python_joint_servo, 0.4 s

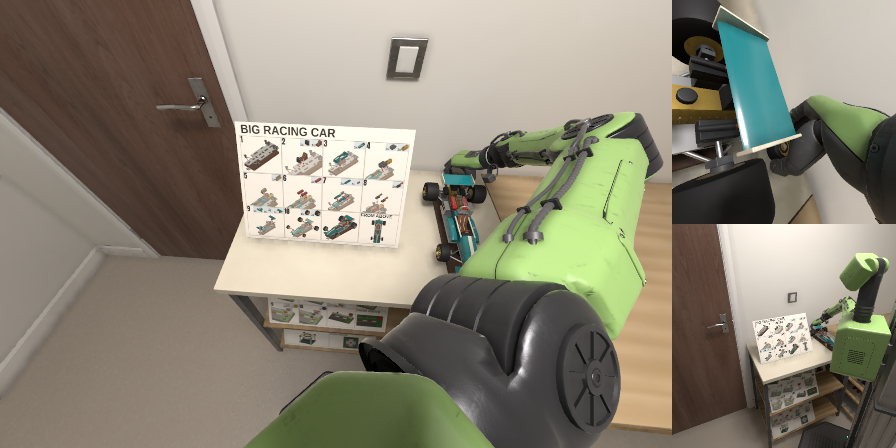R joints -53 95 52 27 85, 350 -741 20, 0 -26 -97, 100 2 0, 41, tips 15 18 124, 23 74 126, 6 74 125, -10 40 67. Torso joints 629. Base. Head -38 52. Camera 109 -47 577, 48 -38 -79, -61 -79 0
arm.servo_j([-0.922, 1.651, 0.899, 0.475, 1.480])
arm.gripper.move(0.041)
arm.move_thumb(0.015, 0.018, 0.124)
arm.move_index(0.023, 0.074, 0.126)
arm.move_middle(0.006, 0.074, 0.125)
arm.move_ring(-0.010, 0.040, 0.067)
torso.move(0.629)
base.move(0.000, 0.000, 0.000)
head.move(-0.662, 0.909)

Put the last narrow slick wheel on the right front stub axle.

arm.servo_j([-0.923, 1.651, 0.899, 0.476, 1.480])
arm.gripper.move(0.022)
arm.move_thumb(0.018, 0.051, 0.115)
arm.move_index(0.022, 0.056, 0.121)
arm.move_middle(0.006, 0.059, 0.120)
arm.move_ring(-0.010, 0.040, 0.064)
base.move(0.000, 0.000, -0.001)
